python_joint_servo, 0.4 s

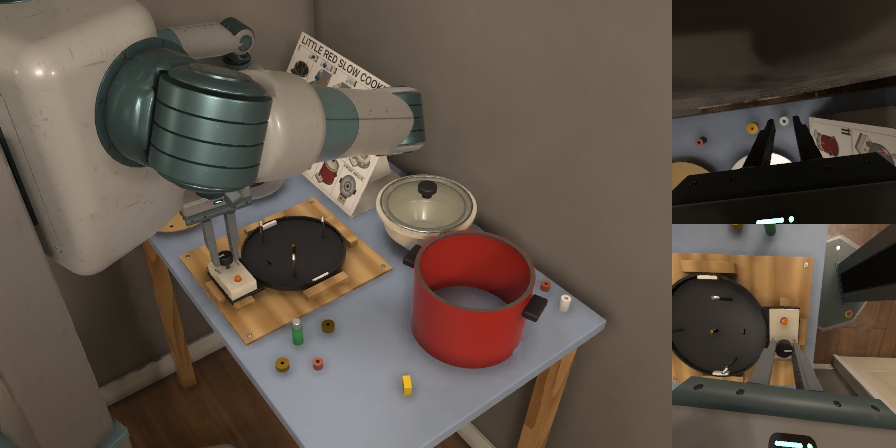R joints 65 1 -114 108 -122 78 52, 340 86 78, 0 -1 -100, -90 44 -1, 29. L joints 55 26 -54 42 48 -77 82, 746 415 63, 4 13 -99, 95 -33 0, 33. Torso joints 883. Base. Camera -306 -674 961, 62 46 -64, 58 -81 -2
right.servo_j([1.143, 0.015, -1.983, 1.889, -2.124, 1.357, 0.912])
right.gripper.move(0.029)
left.servo_j([0.960, 0.459, -0.950, 0.732, 0.839, -1.344, 1.431])
left.gripper.move(0.033)
torso.move(0.883)
base.move(0.000, 0.000, 0.000)

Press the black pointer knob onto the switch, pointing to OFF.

right.servo_j([1.144, 0.017, -1.984, 1.895, -2.124, 1.356, 0.914])
right.gripper.move(0.000)
left.servo_j([0.959, 0.461, -0.950, 0.738, 0.838, -1.347, 1.434])
